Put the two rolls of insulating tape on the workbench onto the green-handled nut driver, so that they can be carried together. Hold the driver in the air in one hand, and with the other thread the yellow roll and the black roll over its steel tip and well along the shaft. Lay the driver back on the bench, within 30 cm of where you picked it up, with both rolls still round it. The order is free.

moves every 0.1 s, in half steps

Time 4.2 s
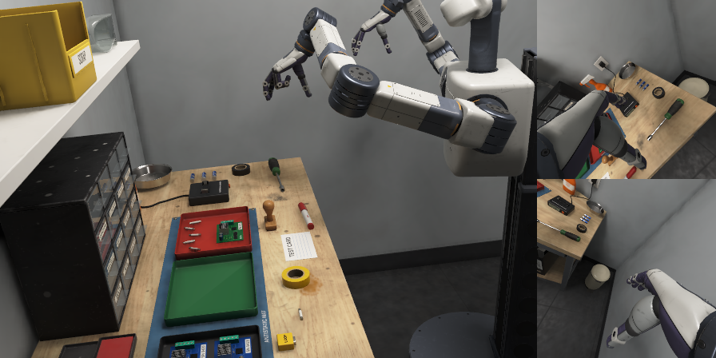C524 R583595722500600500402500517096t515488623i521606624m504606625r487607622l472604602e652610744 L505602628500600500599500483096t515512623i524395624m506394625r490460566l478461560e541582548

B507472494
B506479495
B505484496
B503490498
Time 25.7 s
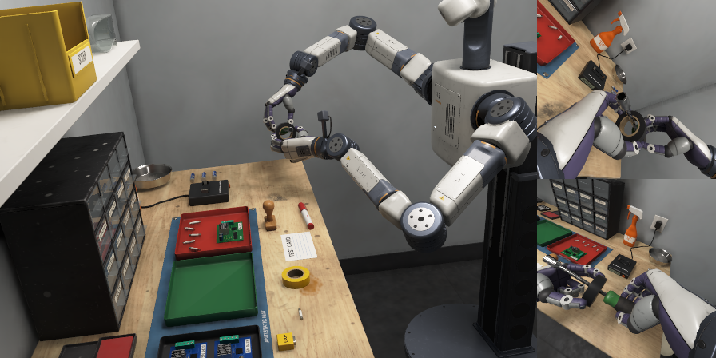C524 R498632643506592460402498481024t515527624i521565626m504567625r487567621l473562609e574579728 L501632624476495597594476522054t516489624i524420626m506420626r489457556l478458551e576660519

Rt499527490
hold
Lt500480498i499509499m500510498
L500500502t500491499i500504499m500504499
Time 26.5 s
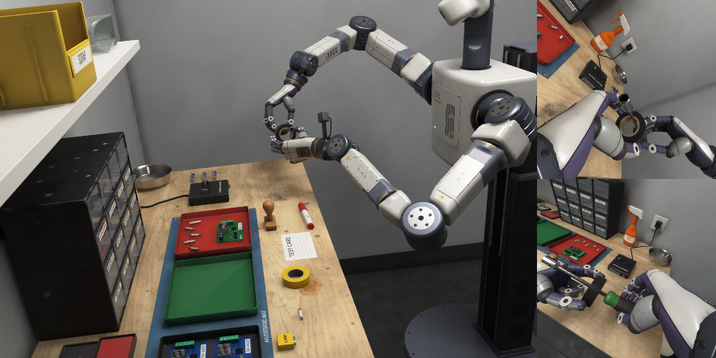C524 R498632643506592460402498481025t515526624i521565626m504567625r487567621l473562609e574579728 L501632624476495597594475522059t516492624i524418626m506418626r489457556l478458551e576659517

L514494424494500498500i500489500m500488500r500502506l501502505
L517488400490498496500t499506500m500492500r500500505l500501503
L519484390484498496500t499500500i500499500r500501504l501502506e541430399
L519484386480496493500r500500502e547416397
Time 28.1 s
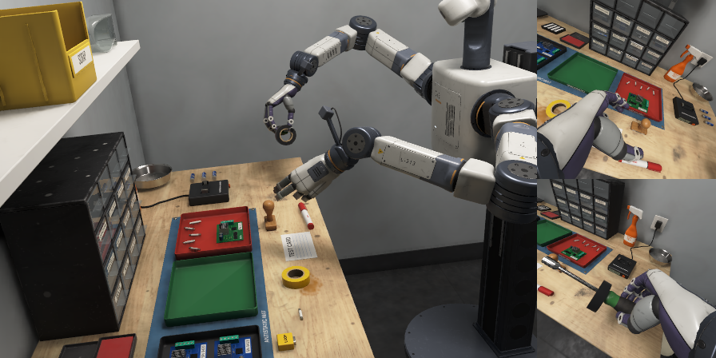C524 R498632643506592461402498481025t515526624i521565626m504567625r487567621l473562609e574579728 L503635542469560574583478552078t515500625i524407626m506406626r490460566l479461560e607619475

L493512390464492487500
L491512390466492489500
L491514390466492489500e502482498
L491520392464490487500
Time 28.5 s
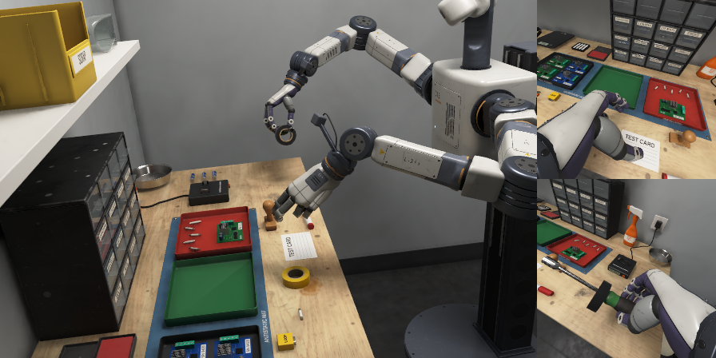C524 R498632643506592461402498481025t515526624i521565626m504567625r487567621l473562609e574579728 L501639517472579554578486561078t515500625i524407626m506406626r490459566l479461560e609616474

L493526396462490487500
L494546412464490487500
L494562432466492487500
L495566456472494489500
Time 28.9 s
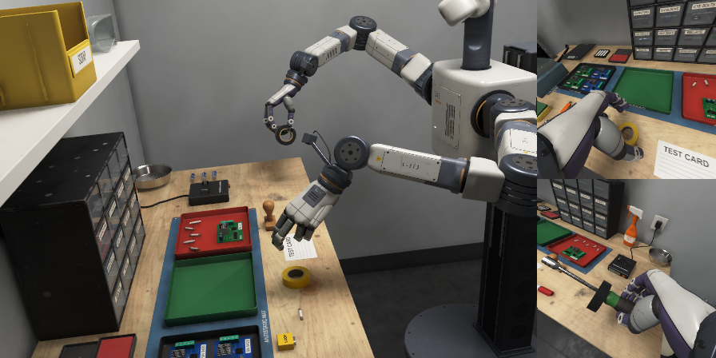C524 R498632643506592461402498481025t515526624i521565626m504567625r487567621l473562609e574579728 L500647498477592532573495568078t515500625i524407626m506406626r490459566l479461560e608616474

L497554474478496493500
L500532488488496498500
L500514496
hold
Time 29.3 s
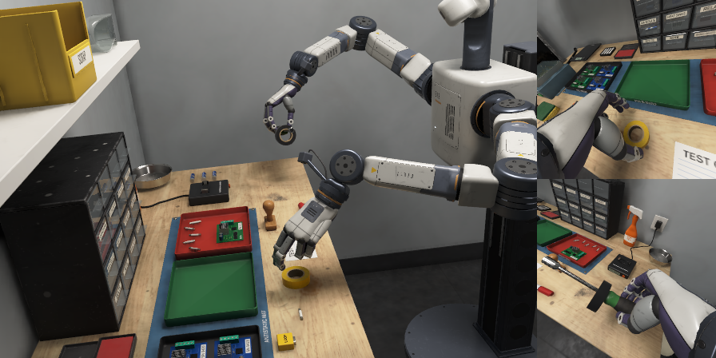C524 R498632643506592461402498481025t515526624i521565626m504567625r487567621l473562609e574579728 L499655494479595522571499570078t515500625i524407626m506406626r490459566l479461560e607617475

hold
hold
hold
L500516502
Rt501527490m501489496r500497500 L500534502
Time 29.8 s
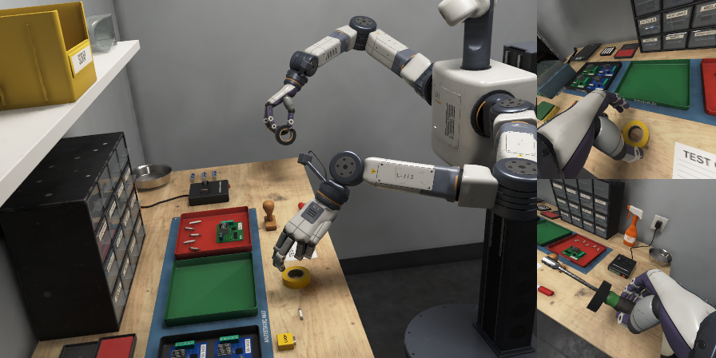C524 R498632643506592461402498481025t515526624i521565626m504567625r487567621l473562609e574579728 L499657494479595522571499570078t515500625i524407626m506406626r490459566l479461560e607618475

L500554502
L500558502498502500500
L500554500e502508500
Rt501527491r500496499 L500540500
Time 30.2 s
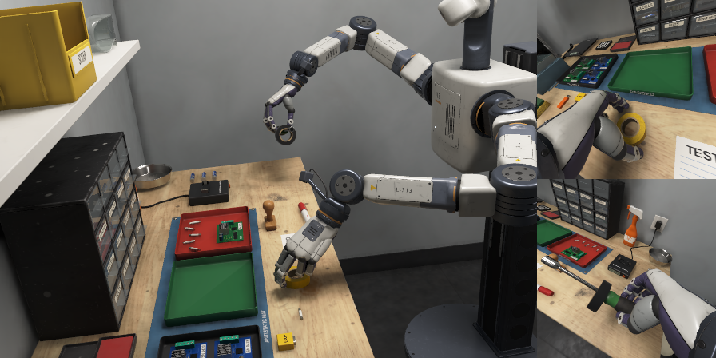C524 R498632643506592461402498481024t515527624i521565626m504567625r487567622l473562609e574579728 L499667495479595522572500570078t515500625i524407626m506406626r490459566l479461560e607621475

L500520500
hold
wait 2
Lt500489500i500511500m500511500
Lm500512500
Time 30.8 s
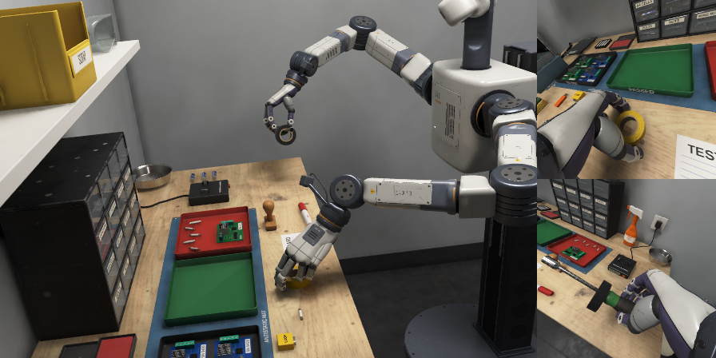C524 R498632643506592461402498481025t515526624i521565626m504567625r487567622l473562609e574579728 L499669495479595522572500570075t515498625i524409626m506408626r490459566l479461560e607621475

Lt500489500i500510500m500512500
Lt500497500
Lt500502500i500505500m500500499
Lt500491499m500505498r500500499l500500499
Lt501478497i499509499m500510498r500500497l500500497
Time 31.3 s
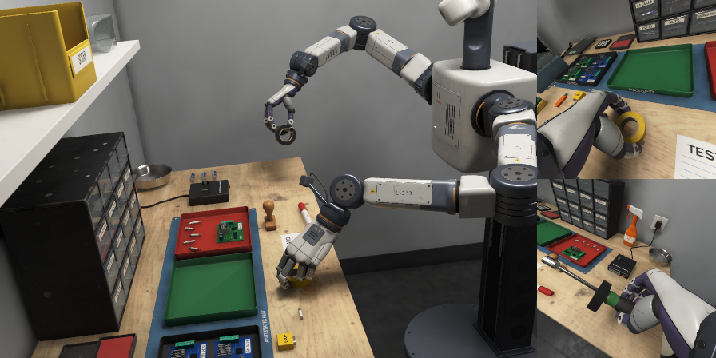C524 R498632643506592461402498481025t515526624i521565626m504567625r487567622l473562609e574579728 L499669495479595522572500570057t515491625i524420626m506418625r490460566l479461560e607621475

Lt502467494i499512498m500515497l501500497
L500490500502500500500t502470495i499513498r500500497
L500472498504500502500t503469494i498516497m500517496r500500497l501499497
L502444502510502504500t503470494
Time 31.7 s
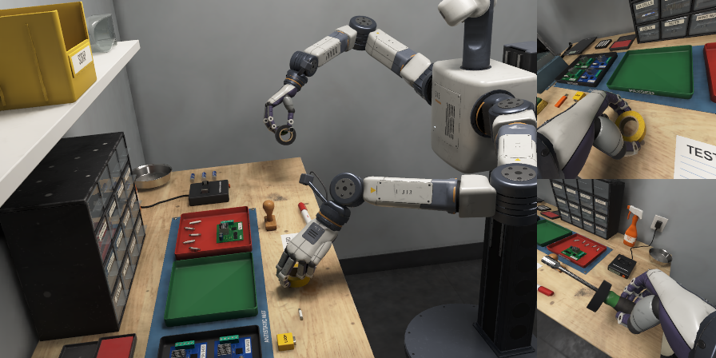C524 R498632643506592461402498481025t515526624i521565626m504567625r487567622l473562609e574579728 L499667495479595523572499570054t515488624i524420625m506419625r490460562l479461556e607620475

L504418510516502506500t503472495i498514498m500516497r500500497
L507406532522504509500t502473495i499513498m500514497r500499497l500500498
L508410558528506511500t502475496i499512499m500513498l500500498
L510422580532508511500t501477497i499511499m500512498r500499497l500500498
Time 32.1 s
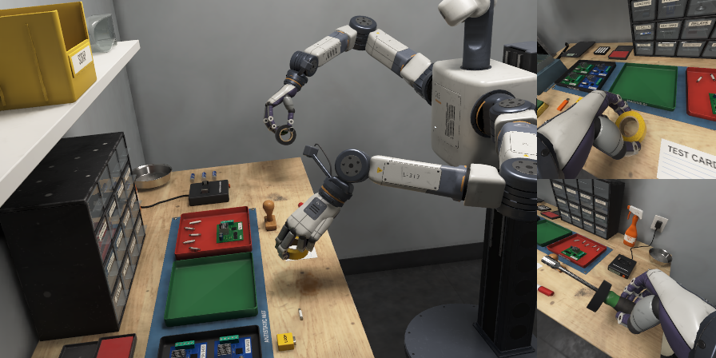C524 R498632643506592461402498481025t515526624i521565626m504567625r487567622l473562609e574579728 L500651501474590536574494568054t515489625i524420625m506420625r490459559l479460553e610617474

L510428590534508513500t501478497i499510499m500511498l500499498
L511434596536508513500t501480498i499510499r500499498e504490498
L513440598536508513500i499509499
L513446600536508513500t501481498m500510498r500499499l500499499
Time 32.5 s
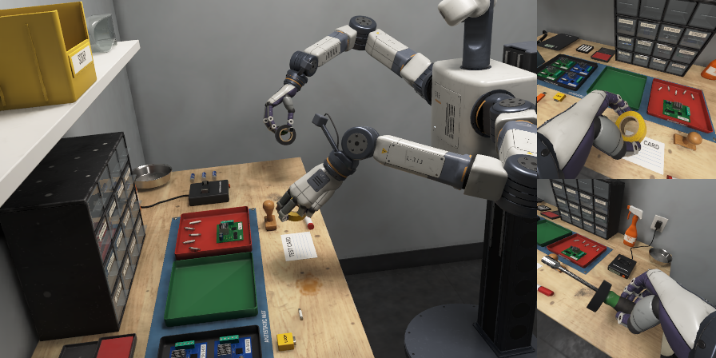C524 R498632643506592461402498481025t515526624i521565626m504567625r487567622l473562609e574579728 L502637520470577556578486561054t515489625i524420626m506420626r490458557l478459552e610615473

L511452602538508513500t501479497i499510499m500511498r500499499
L511458606538508513500t501477496m500512497
L511462606538510513500
L513462608538510515500e482508508
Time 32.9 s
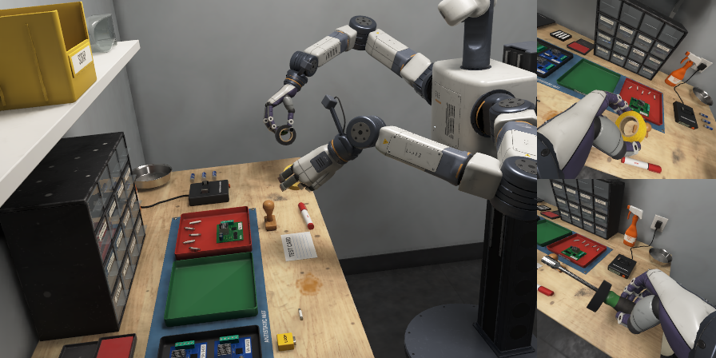C524 R498632643506592461402498481025t515526624i521565626m504567625r487567622l473562609e574579728 L504628540467558575582479553054t515489624i524420626m506420625r490457556l478458551e608617474

L513464610540510515500i498511499e478510509
Rt500526491m500490496r501496499 L513466610540508515500t502478497e472516513
L511468612540508515500e466524517
Re498498500 L511472612540508515500e457532523
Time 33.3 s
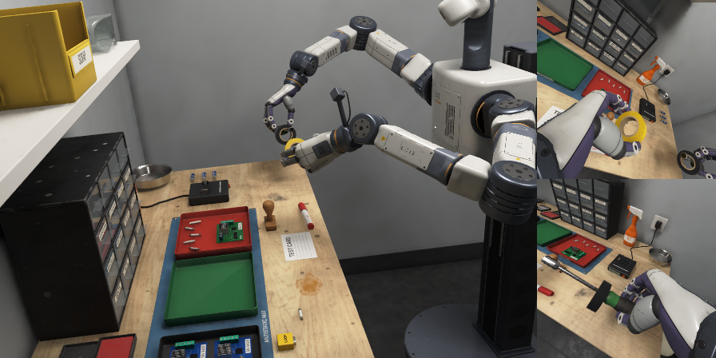C524 R498632643506592460402498481025t515526624i521565626m504567625r487567622l473562609e574579728 L507621560467537587587475543054t515489624i524420626m506420625r490457556l478458551e603620476

L509476614540508515500
L503488608538508513500
L497500602538508513500
L492514584532508513500t501479497i499510498
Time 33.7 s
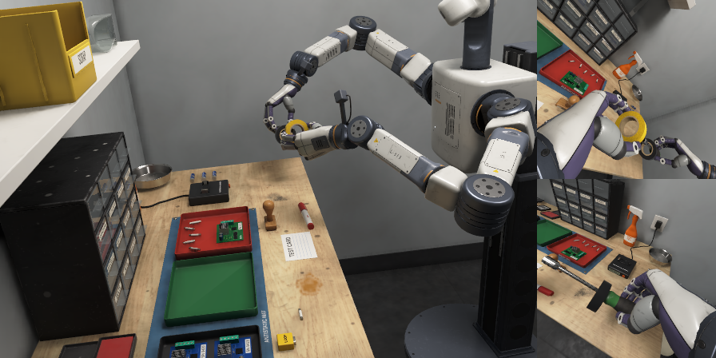C524 R498632643506592461402498481025t515526624i521565626m504567625r487567622l473562609e574579728 L508616584471507595592474530054t515489624i524420626m506420625r490457556l478458551e593631483

L492518560526506511500
L493512534516502506500
L498506514
Lt501477497i499510499
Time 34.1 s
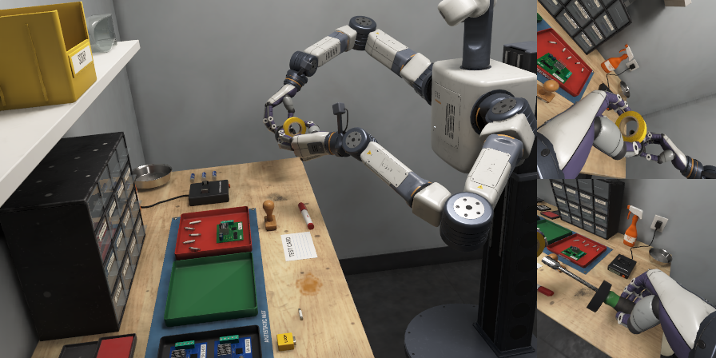C524 R498632643506592461402498481025t515526624i521565626m504567625r487567622l473562609e574579728 L507618592473494596594475525054t515489624i524420625m506420625r490457556l478458551e589642490

L500500500
hold
L500500504
L498506516
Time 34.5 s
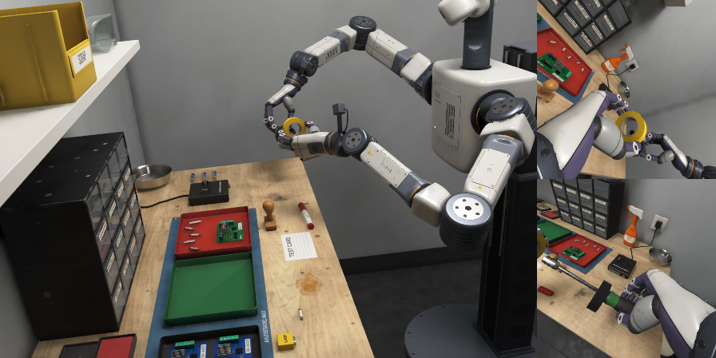C524 R498632643506592461402498481025t515526624i521565626m504567625r487567622l473562609e574579728 L507618593473494596594475525054t515489624i524420625m506420625r490457556l478458551e589642490

L495514534500502502500e481516522
L491520550e471526537
L488522558e467532545
L488522562e467536553
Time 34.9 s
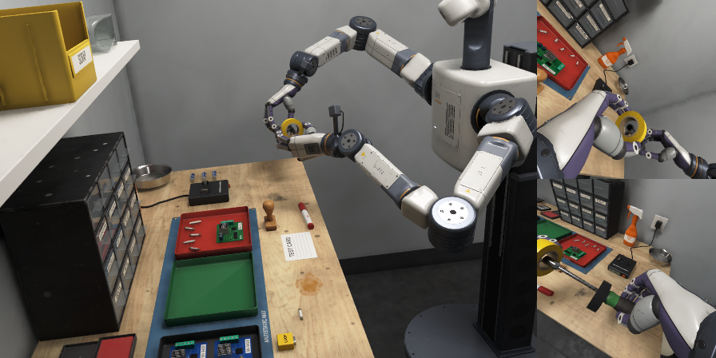C524 R498632643506592461402498481025t515526624i521565626m504567625r487567622l473562609e574579728 L505622602474494596594476524054t515489624i524420625m506420625r490457556l478458551e584647497

L488524564e468536555
L488530570e470540563
L488538574e472544567
L490534566e478538559
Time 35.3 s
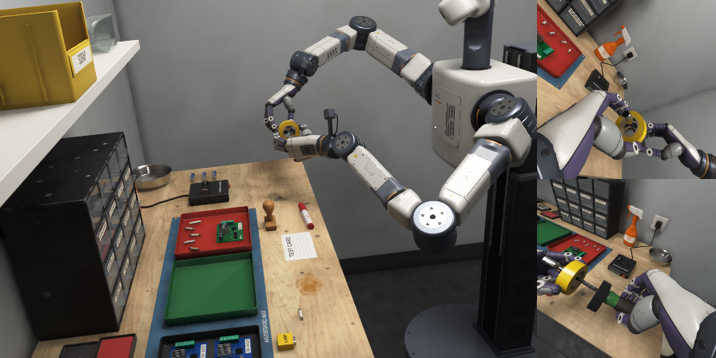C524 R498632643506592461402498481025t515526624i521565626m504567625r487567622l473562609e574579728 L503628616474494596594476524054t515489624i524420625m506420625r490457556l478458551e578654508

L493526548e487528546
L495512524e495514524
Le498504510
hold
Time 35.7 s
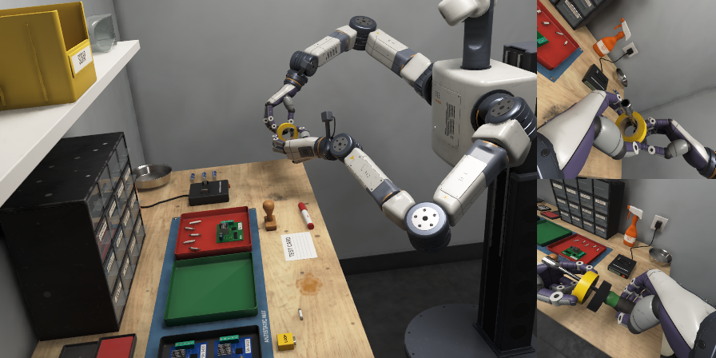C524 R498632643506592461402498481025t515526624i521565626m504567625r487567622l473562609e574579728 L502631620474494596594476524054t515489624i524420625m506420625r490457556l478458551e577658514

hold
hold
L502500502t500483498i499508499m500509498
L502502504t500494500i500503500m500503500
Lt500501500i500499500m500499500
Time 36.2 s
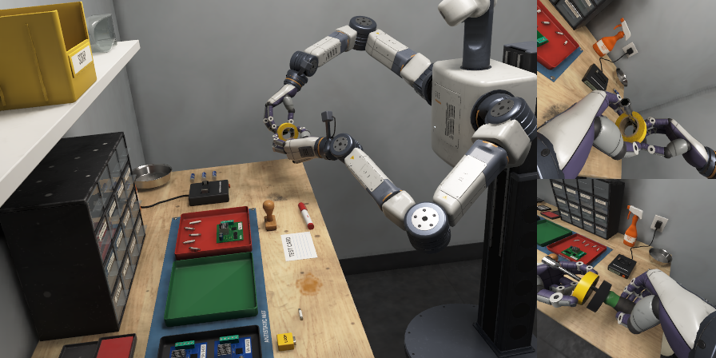C524 R498632643506592461402498481025t515526624i521565626m504567625r487567622l473562609e574579728 L502631621474494596594476524056t515490624i524420625m506419625r490457556l478458551e577658515

L500502496t500503500i500497500m500497500
L505500474t500505500i500495500m500495500
L509500448t500511500i500486500m500487500r500500503l500502504
L514498422t500509500i500489500m500489500r500501504l500501503e538478431
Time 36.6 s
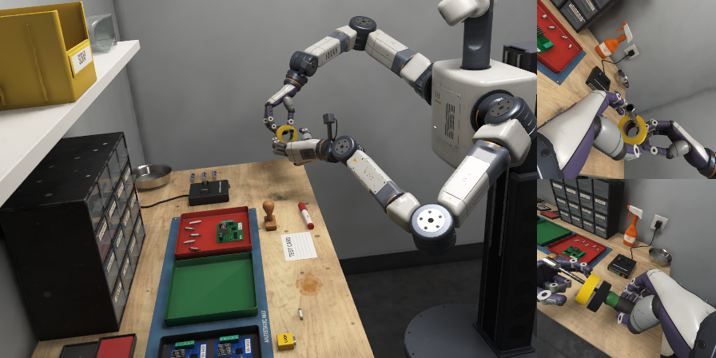C524 R498632643506592460402498481025t515526624i521565626m503567625r487567622l473562609e574579728 L503631615474494596594476524073t515498625i524410626m506410626r490457557l478459552e579658511

R500500500502500500500 L517496406t500505500m500493500r500502507l501502506e548468417
R492506510506504500500 L519494402i500499500r500501504e554460413
R483514526510506500500 L518492408t500499500r499499504l500500503e554460423
R471530543516510500500 L514494428r500500502l500500502e546464441
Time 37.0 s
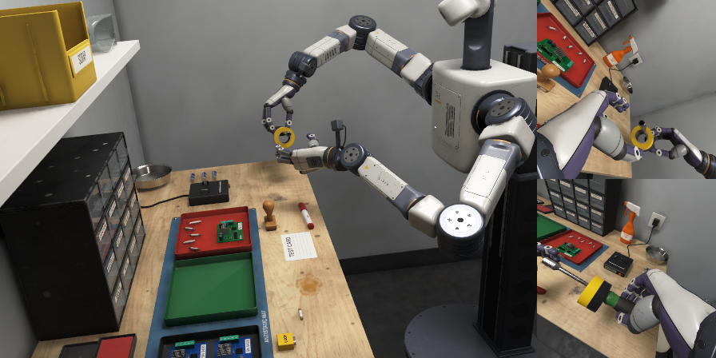C524 R496634646505593465401499484025t515526624i521565626m503567625r487567622l473562609e574579728 L506630596474494596594476524079t515500625i524406625m506406626r490458563l478460557e589651495

R465548553522510503500 L509496450r500500502l500500502e533474461
R469572545526510503500 L505498476e517486480
R477590529526508503500 Lr500501501e506494492
R490592512522506503500 Lr500501501
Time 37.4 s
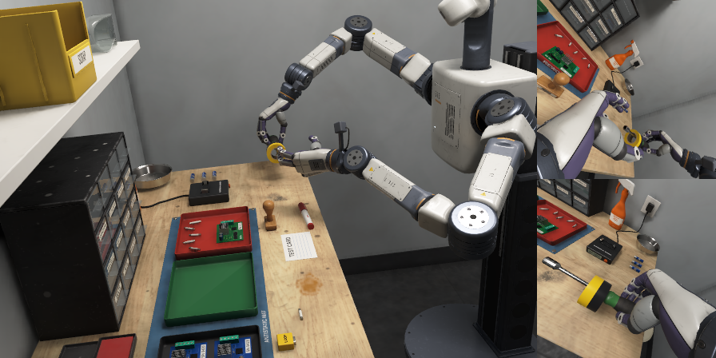C524 R490649655502598481401500490025t515526624i521565626m503567625r487567622l473562609e570578725 L507629592474494596594476524079t515500625i524406625m506406626r490459565l478461559e593648490

R498586502516502502500
R502568498 Lr500500501
R502550498504500500500 Lr500500501
R500536500
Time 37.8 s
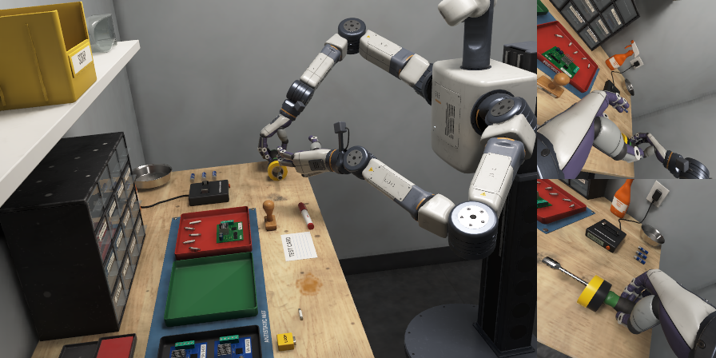C524 R490661655501599486400500490025t515526624i521565626m503567625r487567622l473562609e565580721 L507629592474494596594476524079t515500625i524406625m506406626r490460566l478461559e593647490

R500534502e490520500
R500532500
R500528500
R500516500
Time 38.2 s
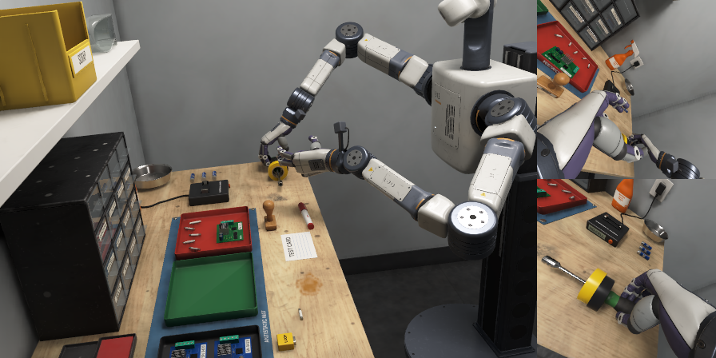C524 R490667655502599487400500490025t515526624i521565626m503567625r487567622l473562609e563583720 L507629592474494596594476524079t515500625i524406625m506406626r490460566l478461559e593648490

hold
R502502500
hold
hold
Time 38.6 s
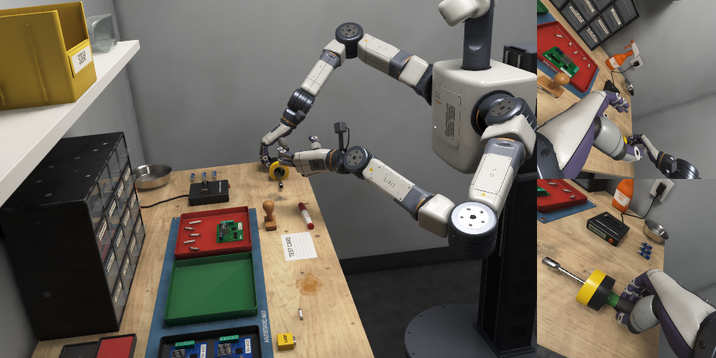C524 R490668655501599487400500490025t515526624i521565626m504567625r487567622l473562609e563583720 L507629592474494596594476524079t515500625i524406625m506406626r490460566l478461559e593648490

Rt501525492
Rt500512497i500493498m501495498r500498500
Rt500499500i500501500m500501500r500501500
Rt500498500i500503500m500502500r500503500l500503500
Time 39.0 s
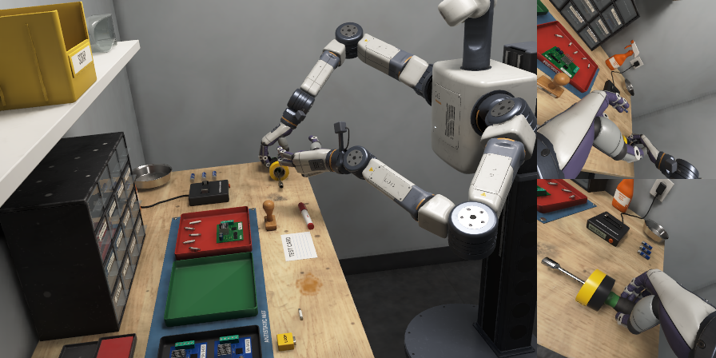C524 R490668655501599487400500490026t515525624i521565626m504567625r487567622l473562609e563583720 L507629592474494596594476524079t515500625i524406625m506406626r490460566l478461559e593648490

Rt500496500i500504500m500504500r500505500l500505500
Rt500490500i500512500m500509500r500506500l498518500
Rt500489500m500512500r500510500l499516500
Rt500493500m500507500l501512500
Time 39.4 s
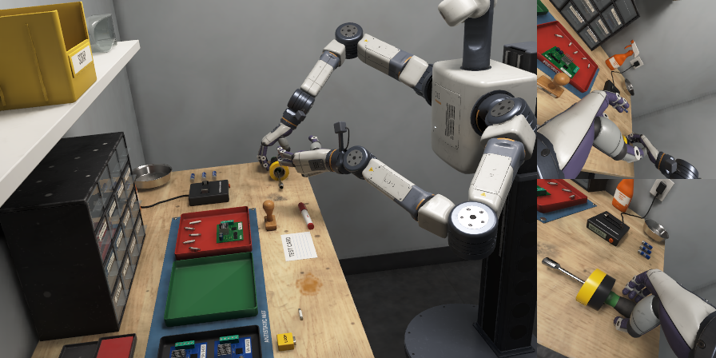C524 R490668655501599487400500490047t515515624i521577626m504578625r487576622l471578610e563584720 L507629592474494596594476524079t515500625i524406625m506406626r490460566l478461559e593648490

Rt500498500r500505500l501504499
Rt500501500
hold
R500488500
R500470500
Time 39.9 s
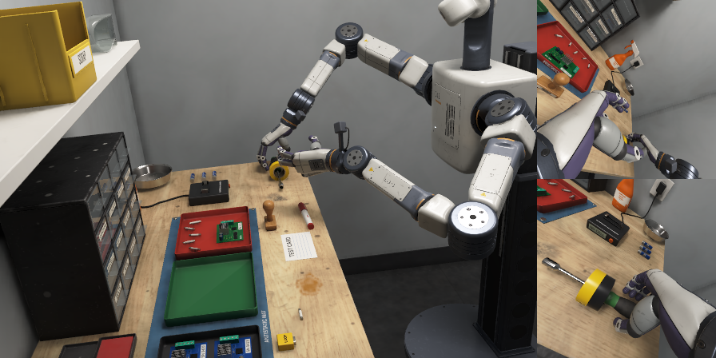C524 R490668655501599487400500490048t515515624i521579626m504579625r487579622l472580609e563583720 L507629592474494596594476524079t515500625i524406625m506406626r490460566l478461559e593648490

R504444500
R512422502
R522406505
R532402505
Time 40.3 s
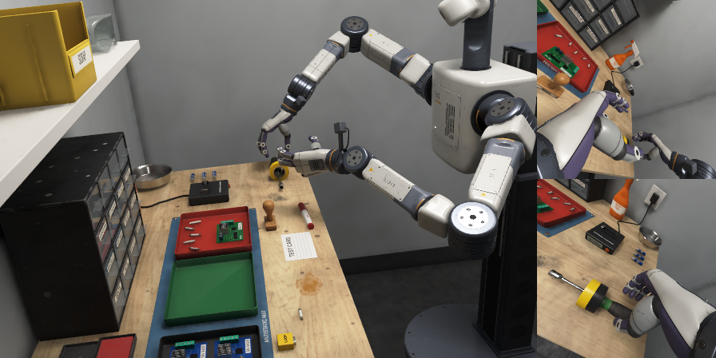C524 R491656655501599487400500490048t515515624i521579626m504579625r487579622l472580609e568578722 L507629592474494596594476524079t515500625i524406625m506406626r490460566l478461559e593648490

R532416505
R526438503500500500500
R516464502
hold
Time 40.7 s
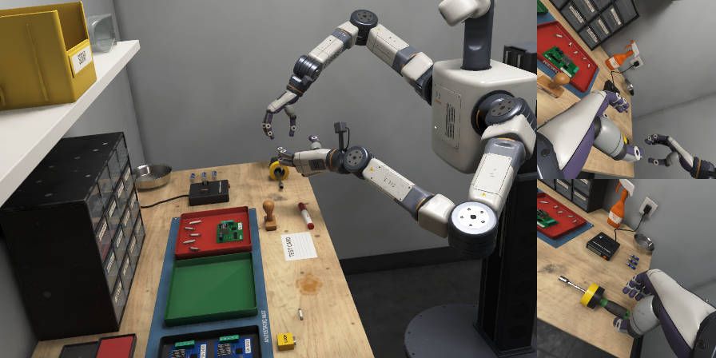C524 R497641656501599486400500490048t515515624i521579626m504579625r487579622l472580609e575574726 L507629592474494596594476524079t515500625i524406625m506406626r490460566l478461559e593648490

R502496500
hold
hold
hold
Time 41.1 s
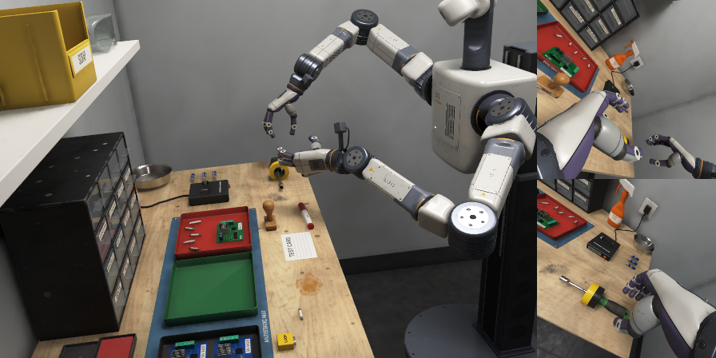C524 R498640656501599487400500490048t515515624i521579626m504579625r487579622l472580609e575574726 L507629592474494596594476524079t515500625i524406625m506406626r490460566l478461559e593648490

hold
hold
hold
hold
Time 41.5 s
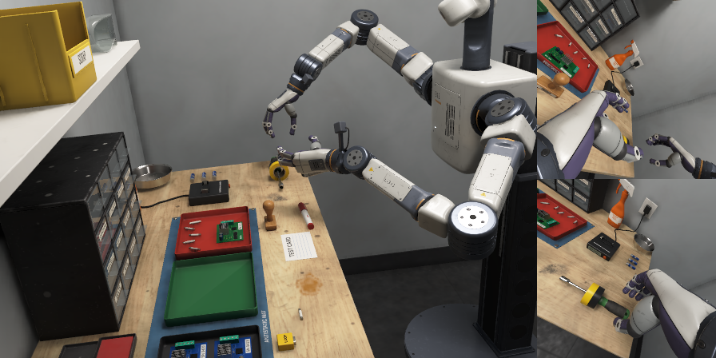C524 R497640656501599487400500490048t515515624i521579626m504579625r487579622l472580609e575574726 L507629592474494596594476524079t515500625i524406625m506406626r490460566l478461559e593648490

hold
hold
hold
hold
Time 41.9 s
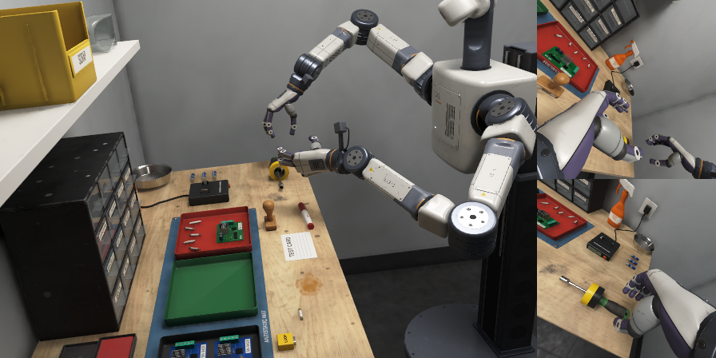C524 R497640656501599487400500490048t515515624i521579626m504579625r487579622l472580609e575574726 L507629592474494596594476524079t515500625i524406625m506406626r490460566l478461559e593648490

done
